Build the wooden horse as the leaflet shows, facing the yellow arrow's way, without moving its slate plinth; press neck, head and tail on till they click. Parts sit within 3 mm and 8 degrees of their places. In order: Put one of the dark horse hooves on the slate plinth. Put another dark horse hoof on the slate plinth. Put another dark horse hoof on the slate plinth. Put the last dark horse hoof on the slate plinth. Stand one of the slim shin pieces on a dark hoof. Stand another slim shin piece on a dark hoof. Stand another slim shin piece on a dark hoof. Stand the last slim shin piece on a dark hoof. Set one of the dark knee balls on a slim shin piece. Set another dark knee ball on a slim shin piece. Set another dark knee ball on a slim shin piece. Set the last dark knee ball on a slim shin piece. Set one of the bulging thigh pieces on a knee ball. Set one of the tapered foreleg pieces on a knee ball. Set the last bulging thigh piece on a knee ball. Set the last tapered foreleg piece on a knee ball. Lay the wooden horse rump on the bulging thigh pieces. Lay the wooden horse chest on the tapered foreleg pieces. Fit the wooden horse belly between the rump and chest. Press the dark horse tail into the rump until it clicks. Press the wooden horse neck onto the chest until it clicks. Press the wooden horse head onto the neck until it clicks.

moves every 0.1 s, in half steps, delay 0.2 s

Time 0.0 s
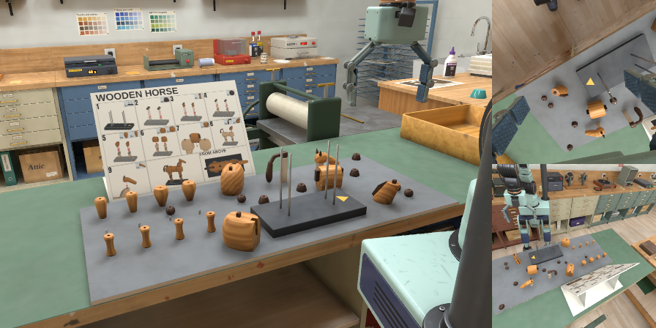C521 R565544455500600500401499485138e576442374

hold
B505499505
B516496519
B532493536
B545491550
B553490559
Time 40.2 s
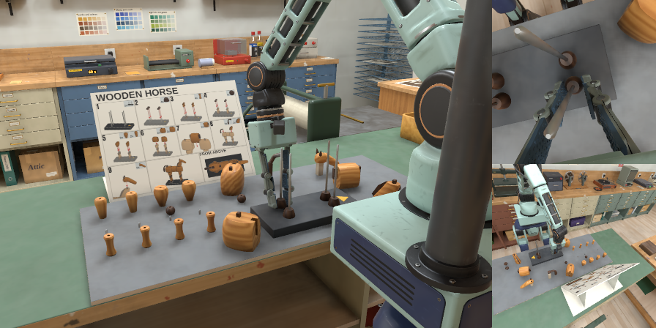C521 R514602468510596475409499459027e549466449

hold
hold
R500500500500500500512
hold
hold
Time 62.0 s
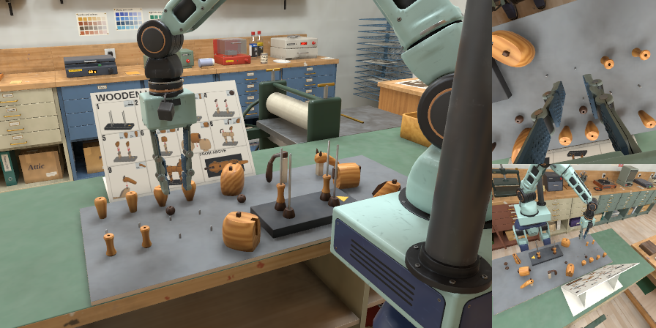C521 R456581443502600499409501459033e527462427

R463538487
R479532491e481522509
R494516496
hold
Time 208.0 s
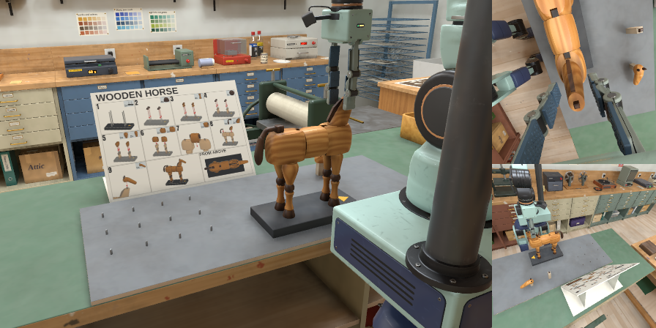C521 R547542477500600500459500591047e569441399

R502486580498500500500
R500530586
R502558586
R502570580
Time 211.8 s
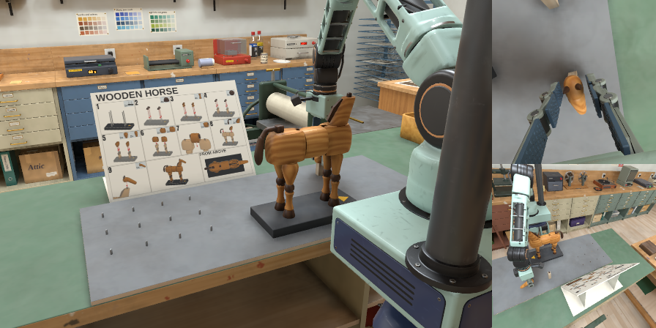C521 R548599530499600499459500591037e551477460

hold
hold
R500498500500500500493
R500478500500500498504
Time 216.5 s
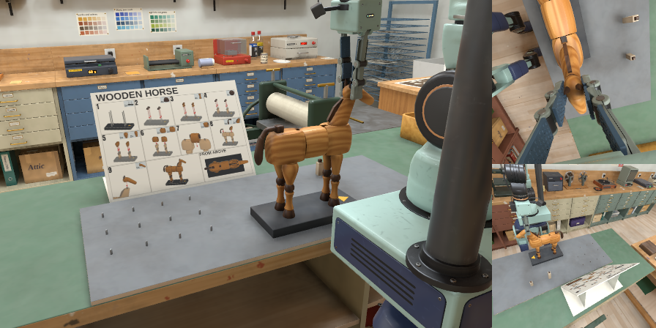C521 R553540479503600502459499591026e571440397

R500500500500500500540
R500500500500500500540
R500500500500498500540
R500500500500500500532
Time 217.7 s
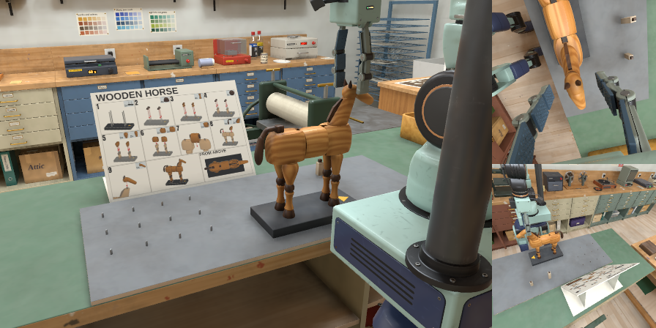C521 R553535479503600502459499591070e572440395

R533420492e521502482
R559446486e531502480
R577470482e532502476
R581486482498500500500
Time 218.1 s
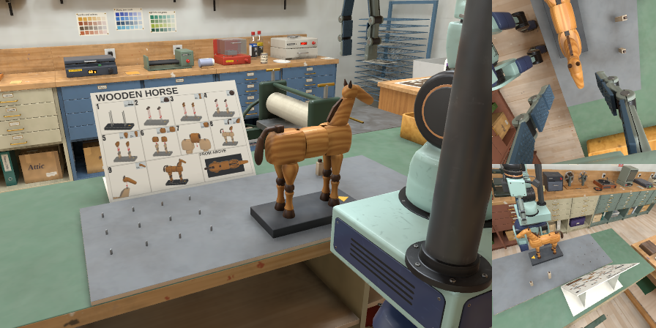C521 R556517478503600503459499591070e575440391

R569496485
R551500488
R535500491
R518500495
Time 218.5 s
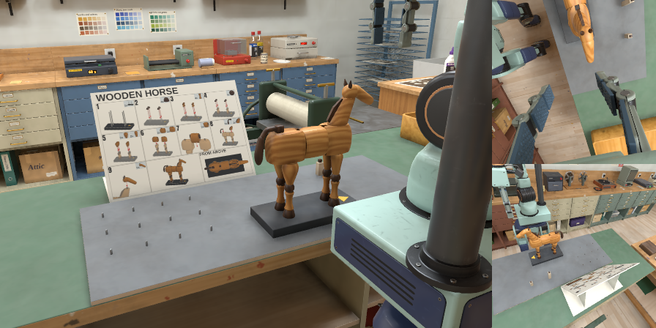C521 R572513474502600502458499591070e581441386

R506500500
hold
hold
hold
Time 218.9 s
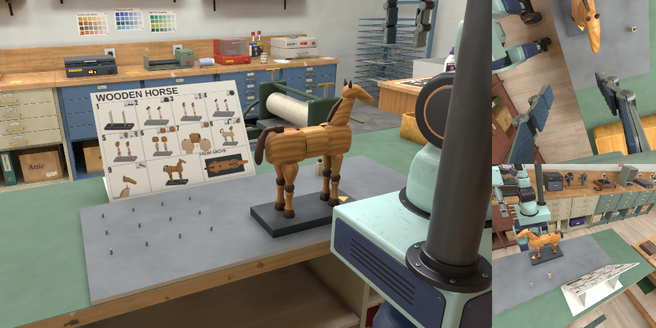C521 R577513473502600502458499591070e582441384

hold
hold
hold
hold
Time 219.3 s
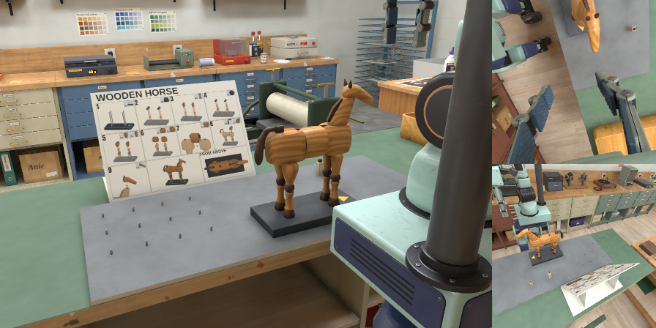C521 R577513473503600502458499591070e582441384

hold
hold
hold
hold
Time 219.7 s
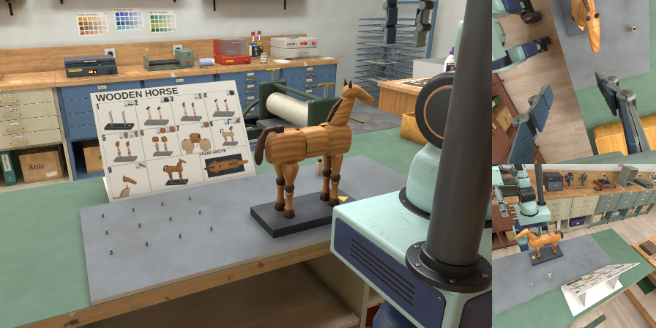C521 R577513473503600502458500591070e582441384

done
